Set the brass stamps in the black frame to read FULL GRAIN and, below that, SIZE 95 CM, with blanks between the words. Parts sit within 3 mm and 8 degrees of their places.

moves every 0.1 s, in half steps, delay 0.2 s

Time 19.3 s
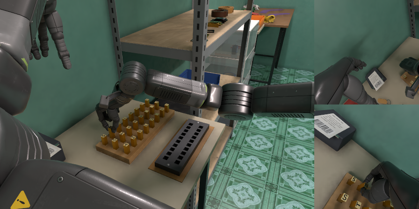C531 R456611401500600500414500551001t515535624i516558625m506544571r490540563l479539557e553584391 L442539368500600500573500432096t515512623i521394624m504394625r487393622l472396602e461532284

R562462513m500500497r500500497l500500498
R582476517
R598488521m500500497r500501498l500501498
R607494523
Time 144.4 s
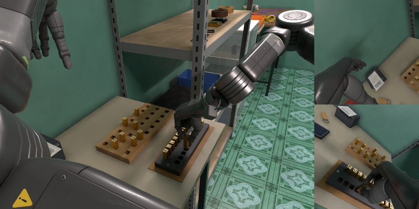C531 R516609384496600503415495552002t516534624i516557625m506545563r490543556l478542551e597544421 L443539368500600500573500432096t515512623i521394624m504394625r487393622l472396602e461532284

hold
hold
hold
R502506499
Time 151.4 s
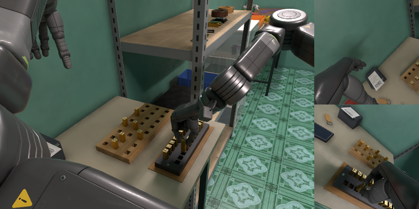C531 R514608379499600501415498552002t515533624i516556625m507545563r490543556l478542551e592543420 L443539368500600500573500432096t515512623i521394624m504394625r487393622l472396602e461532284

R502516499e498504501
R501510498
hold
hold
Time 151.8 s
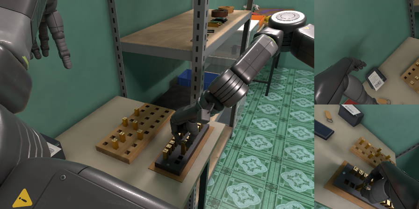C531 R514612380500600500415500552002t515533624i516556625m507545563r490543556l478542551e592544420 L443539368500600500573500432096t515512623i521394624m504394625r487393622l472396602e461532284

R502498499
hold
R502502499
R502510499
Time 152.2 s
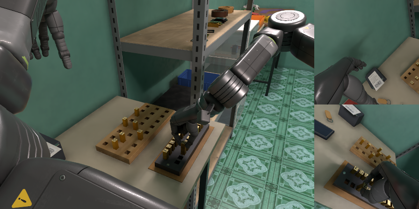C531 R514612380500600500415500552002t515533624i516556625m507545563r490543556l478542551e591544420 L443539368500600500573500432096t515512623i521394624m504394625r487393622l472396602e461532284

R502514499
R502512499
Rt501506498i501495498
Rt499500500i500499500
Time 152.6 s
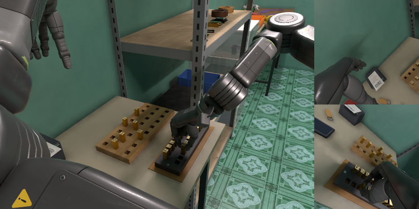C531 R514614380500600500415500552002t515533624i516556625m507545563r490543556l478542551e591545420 L443539368500600500573500432096t515512623i521394624m504394625r487393622l472396602e461532284

R499496498t500499500i500501500
R499494498t500498500i500501500
R502484499t500498500i500502500
R502466499t500498500i499503500
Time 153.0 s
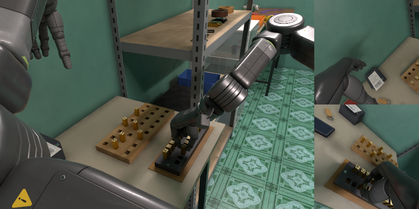C531 R514615380500600500415500552005t515532625i516558626m507545563r490543556l478542551e591546420 L443539368500600500573500432096t515512623i521394624m504394625r487393622l472396602e461532284

R495458504t500497500i499504500
R481462514500498500500t500499500i499504500m500500502r500498503l500499501
R463476530m500499507r500498506l500498505e492484494
R443486546m500499505r500499505l500499504
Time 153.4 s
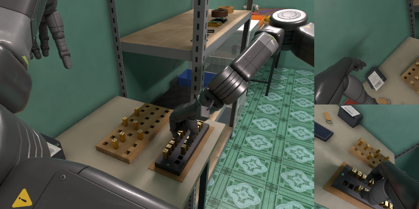C531 R513609380500600500415500552009t515529624i515562626m507545563r490542556l478542551e592543420 L443539368500600500573500432096t515512623i521394624m504394625r487393622l472396602e461532284

R427494557m499499507r500500503l501499506
R417500564m499500505r500500502
R412498568m500500505r500500502l501499504e457508488
R410498570501498502500m500500502r500500502e452508485
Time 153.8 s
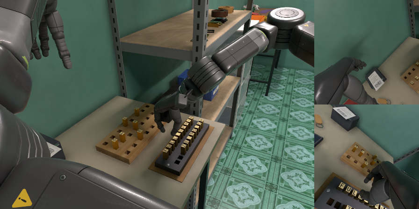C531 R503606388501600500414501552010t515529624i515564626m507544569r490541561l478540556e589541419 L443539368500600500573500432096t515512623i521394624m504394625r487393622l472396602e461532284

R413496572m500500502r500500502e449510482
R412498570r500500502e441518478
R415496567e440520474
R424498560r500500501e440522472
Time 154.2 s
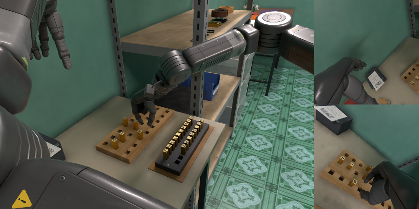C531 R485607402501600499414501551010t515529624i515564626m506543574r490541564l479539559e580543416 L442539368500600500573500432096t515512623i521394624m504394625r487393622l472396602e461532284

R441500547
R458506533
R477508519
R492504509
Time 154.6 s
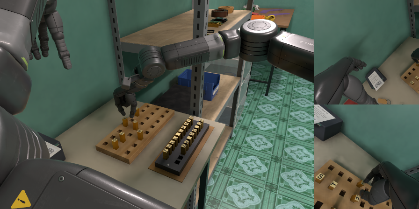C531 R468607416501600499414501551010t515529624i515564626m506544575r490541566l479539560e568547410 L442539368500600500573500432096t515512623i521394624m504394625r487393622l472396602e461532284

hold
hold
hold
R501514498
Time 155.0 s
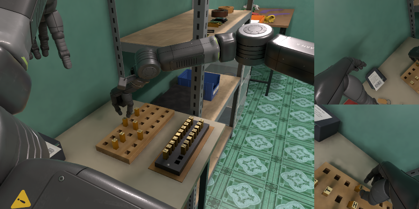C531 R465608417500600500414500551010t515529624i515564626m506544575r490541566l479539560e566549409 L443539368500600500573500432096t515512623i521394624m504394625r487393622l472396602e461532284

R501530498t500503500i500496500
R501532498500498500500t500505500i501493500
R502520499t500505500i501493500
R502510499t500505500i501493500
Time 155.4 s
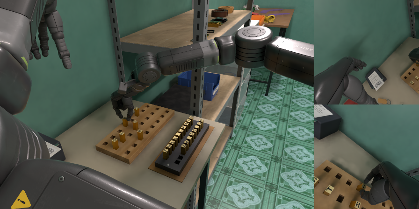C531 R465612417500600500414500551007t515531624i515562626m506544575r490541566l479539560e565551409 L442539368500600500573500432096t515512623i521394624m504394625r487393622l472396602e461532284

Rt500502499i500496499
R502502499t501506498i501492497m500500498r500500499l500500499
R502500499t501511496i502489495m500500497r500500497l500500497
R502490499t501513496i502489495m500500497l501500497
